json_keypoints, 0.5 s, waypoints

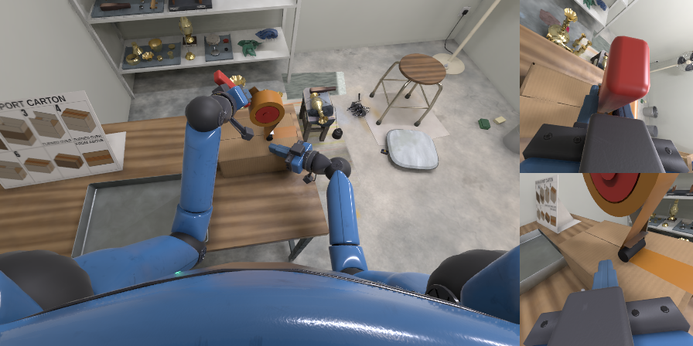R 543 -46 141, 51 82 -25, 85 -53 1, 0. L 602 51 310, 79 -28 -55, 12 -81 57, 26. Base. Head 0 62. Camera 91 0 806, 47 0 -88, 0 -100 0
{"right": {"points": [481.2, -144.6, 170.7, 534.1, -40.6, 140.7, 551.1, -51.1, 140.9]}, "left": {"points": [508.1, 83.7, 376.6, 605.1, 31.8, 323.3, 599.7, 69.4, 296.8]}, "base": [0.0, 0.0, 0.000], "head": [-0.001, 1.081]}

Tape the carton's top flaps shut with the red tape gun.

{"right": {"points": [482.1, -143.2, 163.9, 534.5, -39.9, 130.9, 551.5, -50.4, 131.0]}, "left": {"points": [497.7, 166.3, 359.9, 593.9, 119.8, 304.4, 591.7, 135.0, 291.5]}, "base": [0.0, 0.1, 0.000]}
